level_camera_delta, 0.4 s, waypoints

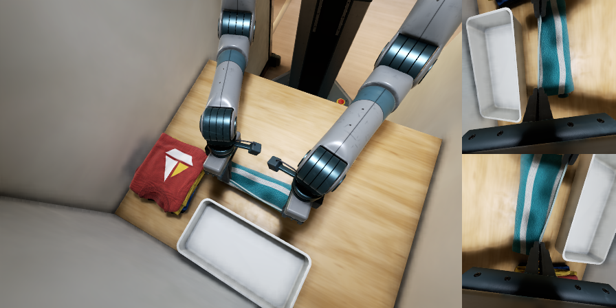R -105 728 178, -7 97 -22, -39 -23 -89, 3. L 69 708 72, -17 97 -18, 39 24 89, 2. Camera 812, -12 94 33, 99 12 0

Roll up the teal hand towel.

R495523491507500497498 L494539489504500498498
